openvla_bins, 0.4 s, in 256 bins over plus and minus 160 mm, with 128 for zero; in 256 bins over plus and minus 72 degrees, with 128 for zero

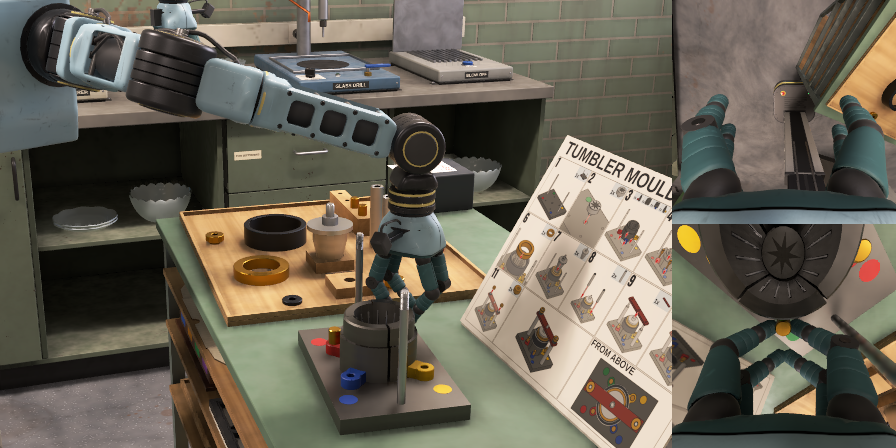R 95 110 1256, 0 95 30, -86 -16 49, 10, tips 18 -13 130, 19 13 130, -19 6 127, -19 -5 127. L -312 -298 1878, -1 95 32, 68 25 -69, 112, tips 19 66 131, 19 -66 131, -19 -66 131, -19 66 131. Base. Camera 576, 1 -95 -32

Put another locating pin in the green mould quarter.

128 131 129 128 128 128 0 128 128 128 128 128 128 128 128 128 128 128 128 128 128 128 128 128 128 255 128 128 128 128 128 128 128 128 128 128 128 128 128 128 128
